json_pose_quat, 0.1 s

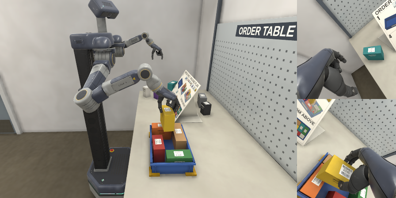R 429 -423 1041, -1 0 -100, 100 9 -1, 48, tips 13 15 124, 24 77 125, 6 77 125, -10 43 56, -22 41 51. L 422 416 1171, 0 0 -100, -100 5 0, 51, tips 15 -1 124, 15 -92 126, 6 -44 74, -10 -40 66, -21 -40 59. Base. Camera 336 -1151 1421, -1 92 -40, 100 0 -2
{"right": {"position": [0.429, -0.423, 1.041], "rotation": [0.003, -0.674, -0.739, 0.002], "gripper": 0.048, "thumb": [0.013, 0.015, 0.124], "index": [0.024, 0.077, 0.125], "middle": [0.006, 0.077, 0.125], "ring": [-0.010, 0.043, 0.056], "little": [-0.022, 0.041, 0.051]}, "left": {"position": [0.422, 0.416, 1.171], "rotation": [0.001, -0.689, 0.725, 0.001], "gripper": 0.051, "thumb": [0.015, -0.001, 0.124], "index": [0.015, -0.092, 0.126], "middle": [0.006, -0.044, 0.074], "ring": [-0.010, -0.040, 0.066], "little": [-0.021, -0.040, 0.059]}, "base": [0.000, 0.000, 0.000]}

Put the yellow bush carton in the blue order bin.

{"right": {"position": [0.432, -0.458, 1.037], "rotation": [0.000, -0.693, -0.721, 0.002], "gripper": 0.033, "thumb": [0.015, 0.037, 0.120], "index": [0.023, 0.069, 0.124], "middle": [0.006, 0.064, 0.122], "little": [-0.021, 0.041, 0.052]}, "left": {"position": [0.422, 0.416, 1.172], "rotation": [0.001, -0.689, 0.724, 0.000], "index": [0.015, -0.091, 0.126], "ring": [-0.010, -0.040, 0.065]}}
